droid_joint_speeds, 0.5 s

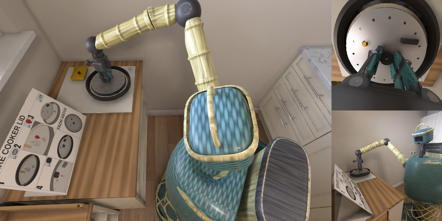R joints 142 32 29 96 -46 -67 13, 773 -275 897, 0 0 -100, 30 -95 0, 31. Torso joints 411. Base. Camera 117 228 1672, 24 -49 -84, -89 -46 1

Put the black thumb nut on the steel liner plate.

[0.14, -0.31, -0.40, 0.00, 0.46, 0.22, 1.69, 1.00, -0.001, 0.000, 0.000, 0.000]
